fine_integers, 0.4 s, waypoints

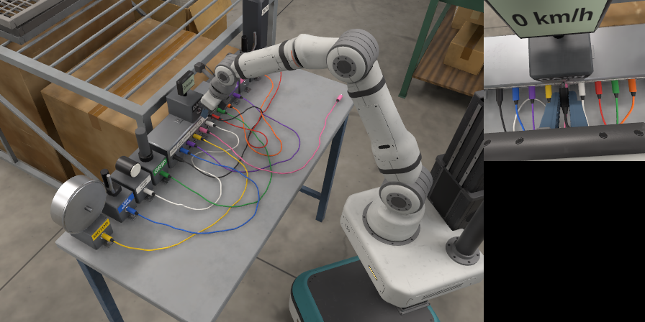R 480 -486 969, 28 -32 -91, -74 -67 1, 13. Base. Camera 711 588 1956, -21 -63 -75, -95 31 0
47968,-48572,96873,26493,-11788,5825,1251,0,0,0

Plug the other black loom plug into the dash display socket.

48760,-49444,96920,26476,-11792,5939,4,8,-3,6
